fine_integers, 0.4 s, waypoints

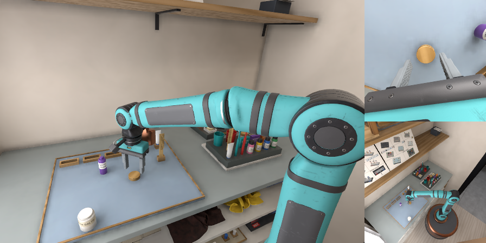R 539 292 60, 0 0 -100, 70 71 0, 61. Camera -88 405 557, 81 -41 -42, -43 -90 5
53926,29153,5967,-11917,-29021,-32,6066

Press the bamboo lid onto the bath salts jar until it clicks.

53932,29148,2456,-11882,-29034,-59,6066
